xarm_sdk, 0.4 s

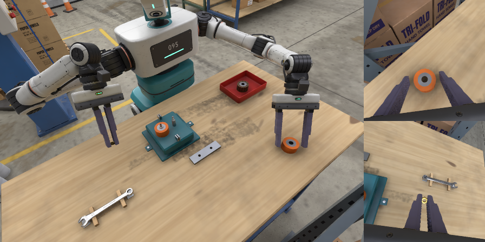R 357 -398 1019, 47 -24 -85, -5 -97 25, 12. L 681 81 905, 44 -42 -79, -69 -73 0, 73. Camera 805 -408 1488, -58 35 -74, 60 79 -10
right.set_servo_cartesian([357.3, -397.9, 1019.4, 163.5, -27.7, 5.0])
right.set_gripper_position(80)
left.set_servo_cartesian([681.0, 81.4, 905.0, 179.9, -37.6, -43.4])
left.set_gripper_position(482)

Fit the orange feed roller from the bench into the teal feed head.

right.set_servo_cartesian([357.2, -397.9, 1019.4, 163.5, -27.5, 5.2])
right.set_gripper_position(1)
left.set_servo_cartesian([680.8, 81.0, 902.7, 180.0, -37.5, -43.4])
left.set_gripper_position(217)
